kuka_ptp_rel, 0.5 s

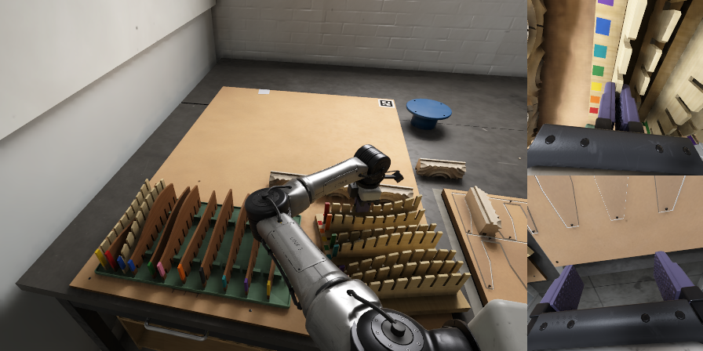R joints 86 76 -73 128 98 -101 52, 379 -360 220, 0 0 -100, 0 -100 0, 94. L joints 72 38 -74 93 -102 93 -23, 566 196 88, 1 -5 -100, -97 -26 0, 6. Torso joints 239. Camera -130 357 756, 75 16 -64, 20 -98 -1

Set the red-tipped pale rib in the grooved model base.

R: PTP_REL {A1 -0.03, A2 -0.05, A3 -0.01, A4 0.10, A5 0.03, A6 0.06, A7 0.16}
L: PTP_REL {A1 -0.27, A2 -0.37, A3 -1.18, A4 -0.56, A5 -1.13, A6 0.53, A7 -0.24}
L: GRIP(0.0)
